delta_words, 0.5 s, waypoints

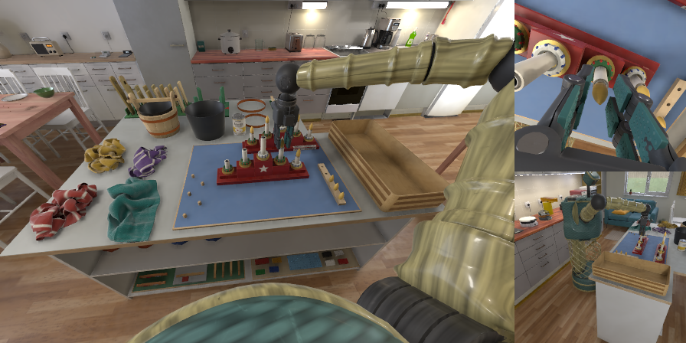R 99 410 613, 0 100 0, 98 0 19, 27. Base. Head -20 43. Camera 593, 0 68 73, 100 0 0

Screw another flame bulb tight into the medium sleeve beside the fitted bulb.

R down 1 ccw 42 B500500500
